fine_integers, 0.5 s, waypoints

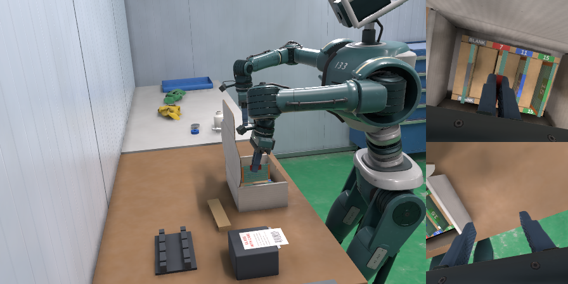R 401 -296 197, 0 1 -100, 0 -100 -1, 64. L 380 -28 107, 25 5 -97, 18 -98 0, 5. Base. Camera 431 1281 687, 6 -94 -34, -100 -4 -6
40097,-29628,19700,-31290,13,-39,6368,37987,-2782,10742,-30770,-2749,-4057,518,0,0,0

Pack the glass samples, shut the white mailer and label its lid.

40101,-29610,19774,-31284,8,-57,6368,38071,-2751,6392,-30762,-2739,-4054,18,-12,-6,0
